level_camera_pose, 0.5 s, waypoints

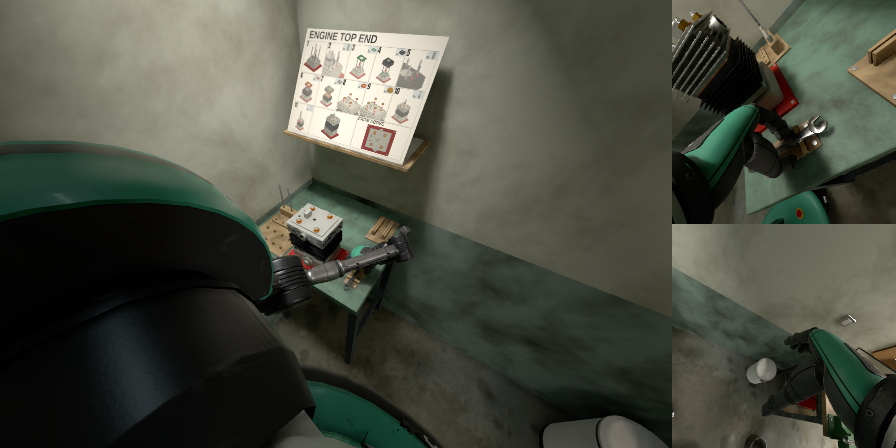R 579 147 -105, 0 100 0, 68 0 73, 96, tips 15 -12 123, 21 106 124, 4 106 125, -13 107 122, -28 104 102. L 85 665 446, -5 100 -3, 84 3 -55, 32, tips 15 -23 125, 24 -71 126, 6 -70 125, -10 -41 62, -21 -39 57. Base. Head 43 45. Camera 680, 0 71 71, 100 0 0
R645537224500600500568500573096t500500500i500500500m500500500r500500500l500500500 L521666361495600497584503445032t500500500i500500500m500500500r500500500l500500500 B500500500 E500500

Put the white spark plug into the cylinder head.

L521664361495600497584503445032t500501500i500501500r500500503l500500502 E501499
